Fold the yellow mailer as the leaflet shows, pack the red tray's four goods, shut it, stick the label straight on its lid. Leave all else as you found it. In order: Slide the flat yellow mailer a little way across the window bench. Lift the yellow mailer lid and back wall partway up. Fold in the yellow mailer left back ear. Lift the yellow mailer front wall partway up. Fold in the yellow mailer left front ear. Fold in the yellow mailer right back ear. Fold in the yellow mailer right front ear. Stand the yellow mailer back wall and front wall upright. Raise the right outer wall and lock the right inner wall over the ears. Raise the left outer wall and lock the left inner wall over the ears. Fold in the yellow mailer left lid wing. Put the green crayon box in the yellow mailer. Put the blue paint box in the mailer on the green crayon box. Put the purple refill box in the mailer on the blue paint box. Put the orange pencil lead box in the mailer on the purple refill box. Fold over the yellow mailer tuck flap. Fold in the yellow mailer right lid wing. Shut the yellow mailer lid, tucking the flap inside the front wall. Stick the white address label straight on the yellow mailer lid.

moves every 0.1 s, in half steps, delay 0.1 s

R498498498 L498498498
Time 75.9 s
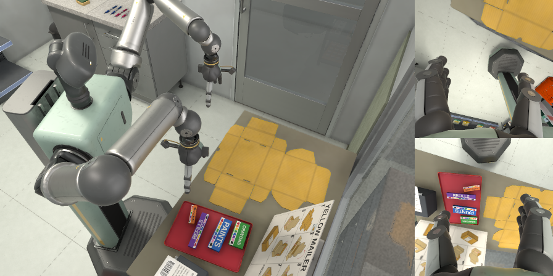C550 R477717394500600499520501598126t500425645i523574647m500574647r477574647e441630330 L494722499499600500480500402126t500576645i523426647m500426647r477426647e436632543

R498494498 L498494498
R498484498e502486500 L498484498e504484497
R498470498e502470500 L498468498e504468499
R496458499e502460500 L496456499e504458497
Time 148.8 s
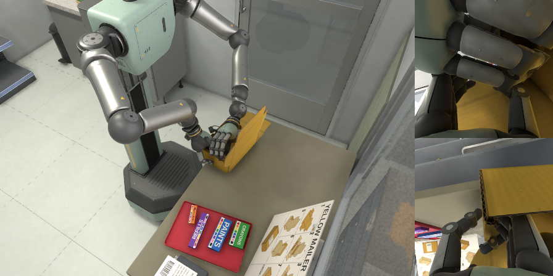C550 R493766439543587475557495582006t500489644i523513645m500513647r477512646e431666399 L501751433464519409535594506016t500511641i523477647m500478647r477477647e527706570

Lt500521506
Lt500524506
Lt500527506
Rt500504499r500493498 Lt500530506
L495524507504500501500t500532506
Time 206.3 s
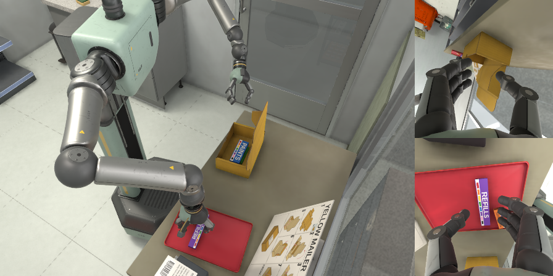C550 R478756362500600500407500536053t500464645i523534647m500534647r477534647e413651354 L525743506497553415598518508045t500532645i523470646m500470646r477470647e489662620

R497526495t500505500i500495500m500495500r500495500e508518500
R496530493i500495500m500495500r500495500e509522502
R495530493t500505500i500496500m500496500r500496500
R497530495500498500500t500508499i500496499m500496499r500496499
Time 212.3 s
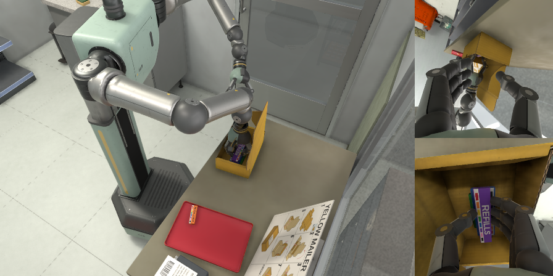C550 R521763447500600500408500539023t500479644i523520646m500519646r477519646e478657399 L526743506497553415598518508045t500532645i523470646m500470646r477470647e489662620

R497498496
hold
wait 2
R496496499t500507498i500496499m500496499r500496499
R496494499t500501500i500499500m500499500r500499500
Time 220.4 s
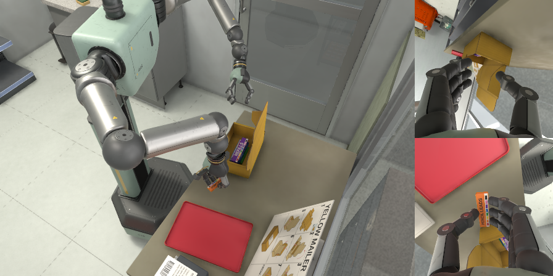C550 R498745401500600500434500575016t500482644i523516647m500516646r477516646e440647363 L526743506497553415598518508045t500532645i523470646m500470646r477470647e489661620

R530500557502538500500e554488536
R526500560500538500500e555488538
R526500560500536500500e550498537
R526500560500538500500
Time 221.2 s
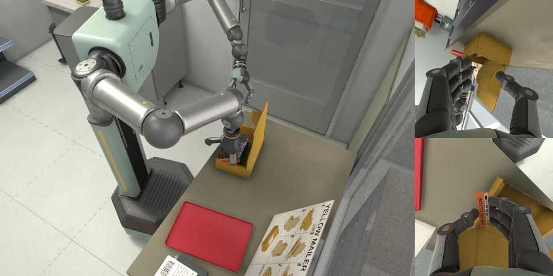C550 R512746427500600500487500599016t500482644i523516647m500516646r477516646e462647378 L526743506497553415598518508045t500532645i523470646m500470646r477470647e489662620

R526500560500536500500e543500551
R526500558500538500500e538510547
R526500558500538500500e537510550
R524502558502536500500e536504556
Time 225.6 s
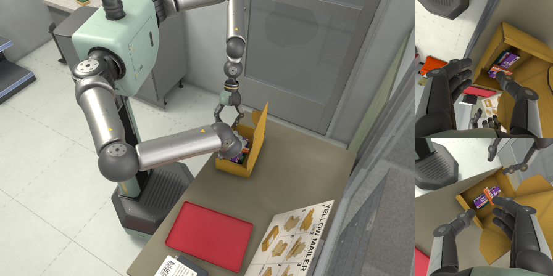C550 R511729427509578563573453549032t500474645i523524647m500524647r477524647e433655359 L510746472491592462599505490045t500532645i523470646m500470646r477470647e519646567

R486476452529518502500 L469504437533512493500e488472341
R488476451529518502500 L469506439533512493500e472480342
R497480454531520504500 L471512447527512493500
R508482458531520504500 L477520458521510494500
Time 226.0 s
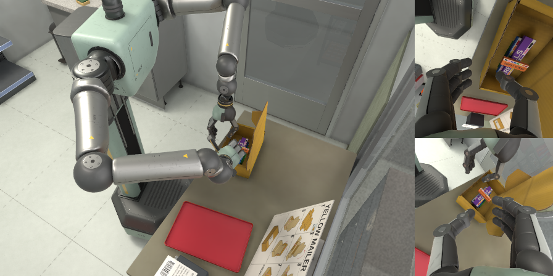C550 R508724416518561577580445525032t500474645i523524647m500524647r477524647e419659355 L504747458494599488598504482045t500532645i523470646m500470646r477470647e517640533

R522486465531520502500 L485534475516506497500
R533488471531520502500 L491548487510502498500
R537492482529518502500 L497556496
R540494494531520502500 L498560500
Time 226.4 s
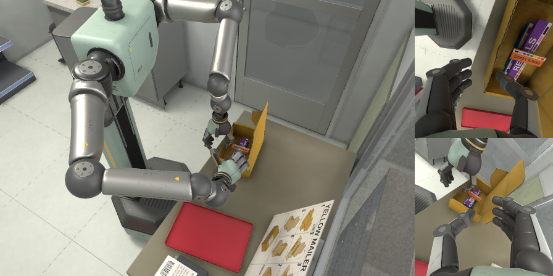C550 R513720407529542586583445499032t500474645i523524647m500524647r477524647e415664354 L501754451496600501597504477045t500532645i523470646m500470646r477470647e511644515

R539498511531520502500 L498558502
R537500523531520502500 L496554503
R539500533531520502500e506546511 L496542501
R538500535529520502500 L498530502
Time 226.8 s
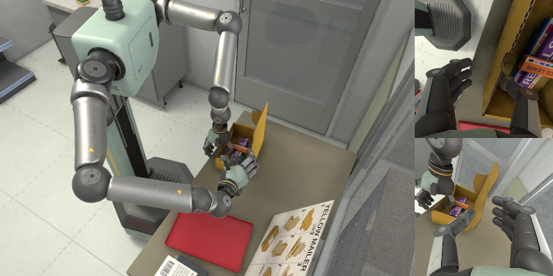C550 R522719408541522589582449475032t500474645i523524647m500524647r477524647e415673356 L500767451496600501597504477045t500532645i523470646m500470646r477470647e510653512

R521500524518512500500 L500524502
R506500509 L497530505t500502501
R502498502500502500500 L495530505t500504502
Lt500506503
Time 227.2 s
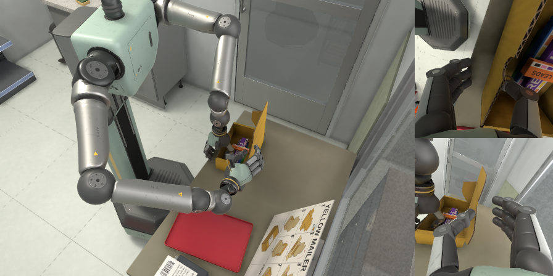C550 R527719413548510587580455461032t500474645i523524647m500524647r477524647e416679357 L501771451499600500597501477041t500528642i523470646m500470646r477470647e510656511

L493528505502502508500t500507504
Lt500508505
R500500502 Lt500509505
Lt500510505
R502500502 Lt500511505
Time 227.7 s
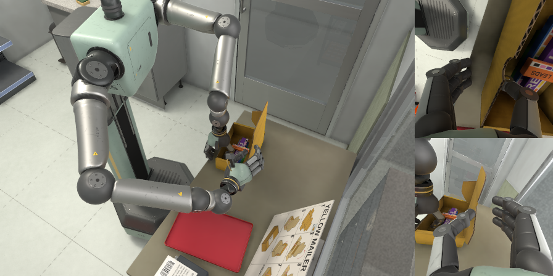C550 R528719413549511587580455460032t500474645i523524647m500524647r477524647e416679357 L502771451501600500597499477040t500527642i523470646m500470646r477470647e510656511

R503502504 Lt500512505
R503500505 Lt500513505
Lt500514505
Lt500515505
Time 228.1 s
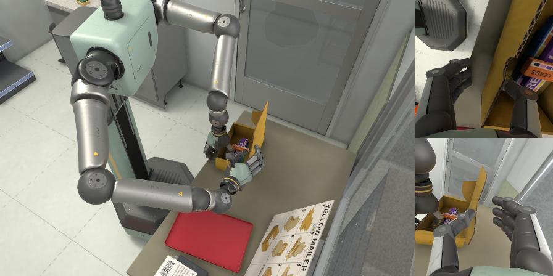C550 R528720414549511587580455460032t500474645i523524647m500524647r477524647e416679358 L501770451501600500597499477041t500528643i523470646m500470646r477470647e510656511

R502500500 Lt500515505
R505500505 Lt500516505
R513500524
R519500543 Lt500517504
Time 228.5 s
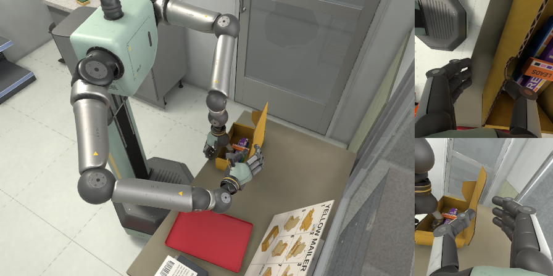C550 R528720414549511587580455460032t500474645i523524647m500524647r477524647e417679358 L501770451501600500597499477042t500529645i523470646m500470646r477470647e510655511

R520500551
R519500543497500496500
R516502527493498487500 Lt500517503
R511502514487496478500
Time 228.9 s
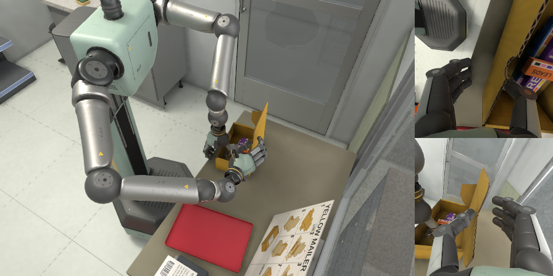C550 R532719424549511587579453461032t500474645i523524647m500524647r477524647e421682359 L501770451501600500597499477042t500529645i523470646m500470646r477470647e510655511

R507502507484498473500
R505500503482498469500 Lt500517503
R500500502482498469500
R498498502482500469500
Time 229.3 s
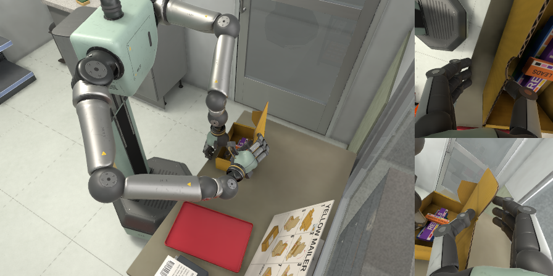C550 R533720426549511587569434469032t500474645i523524647m500524647r477524647e422682360 L501770451501600500597499477043t500530645i523470646m500470646r477470647e510655511

R498498502482500469500
R496496503482502469500
R495498505480504469500
R495498505480504469500e489488494 Lt500517502
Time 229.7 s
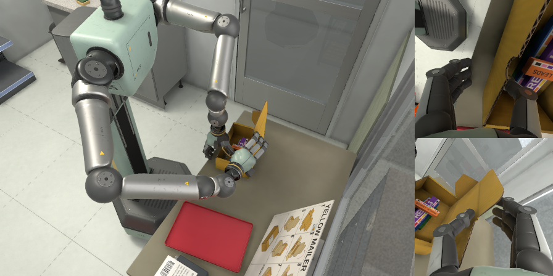C550 R532719426552511585551416480033t500473645i523525647m500524647r477524647e420680359 L501770451501600500597499477043t500530645i523470646m500470646r477470647e510655511

R497498505480504469500t500502499i500499499
R497500505479504467500
R497502505477504468500t500504499i500499499 Lt500516503
R497502505476506470500i500499500
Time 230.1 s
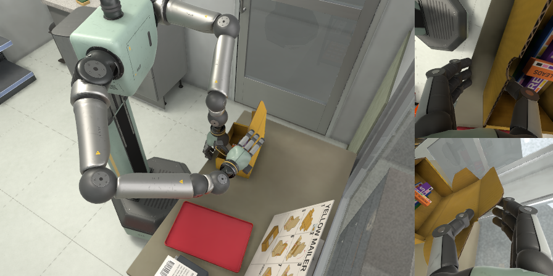C550 R531719427557510582529405492034t500472645i523524646m500524647r477524647e417679358 L501770451501600500597499477044t500531644i523470646m500470646r477470647e510656511

R497502505475506468500t500504499
R497504507475506468500
R497506507474506471500t500504499
R497506507474506471500t500504499i500498501 Lt500515504
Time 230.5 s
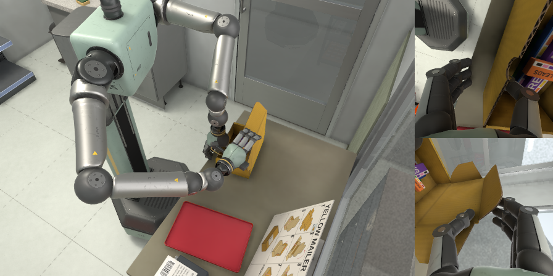C550 R529719428562510578507401507033t500473645i523525646m500524647r477524647e415678357 L501770451501600500597499477044t500531644i523470646m500470646r477470647e510656511

R497506507474506471500i500497501
R497506507474506471500
R497508507472506473500
R498510509472506473500e498496498
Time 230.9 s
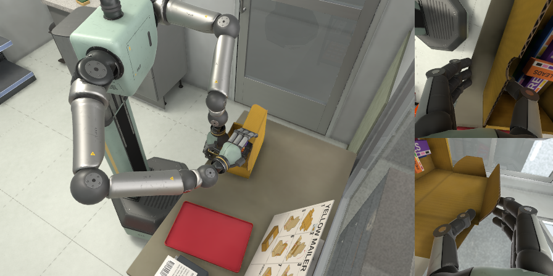C550 R528720429568510573486404526031t500475644i523525647m500524647r477524647e412678357 L501770451501600500597499477043t500531644i523470646m500470646r477470647e510656511

R498514509472506473500
R499520506475504478500t500499501
R498528498489502494500
R496528489502502512500t500496502 Lt500515504
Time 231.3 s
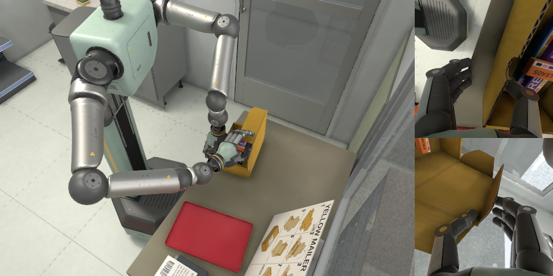C550 R527722430572510568470415544027t500479644i523524647m500524647r477524647e412678356 L501770451501600500597499477043t500531644i523470646m500470646r477470647e510656511

R493508477509502525500t500495502i500497499 Lt500514505
R489488464513500532500t500495501
R482482449511498536500t500496501i500492498
R477490437507496537500t500498500i500492498
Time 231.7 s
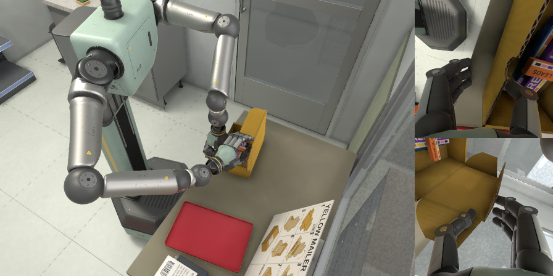C550 R525723426571517569483410540031t500475645i523528648m500524647r477524647e409675355 L501770451501600500597499477042t500530644i523470646m500470646r477470647e510655511

R473500428501492536500i500492498
R474506432500490531500t500500499i500497499 Lt500516503
R486504460500494518500i500502500
R498502490
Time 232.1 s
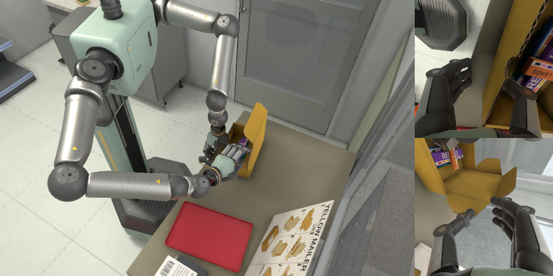C550 R518723411561532572505407537032t500474645i523520646m500524647r477524647e403668354 L501770451501600500597499477042t500530645i523470646m500470646r477470647e510655511

Ri500503501
L497532505
Ri500501500
hold
R504502499
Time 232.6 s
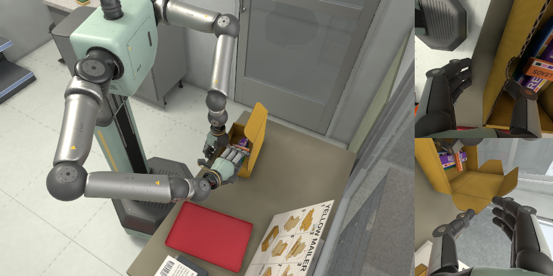C550 R518723410560534573508407537032t500474645i523524647m500524647r477524647e402667354 L501770451501600500597499477043t500530645i523470646m500470646r477470647e510655511

Lt500515503
hold
hold
R502520489493496487500t500498500i500503500m500503500r500503500
R504540479487492474500t500494500i500506500m500506500r500506500
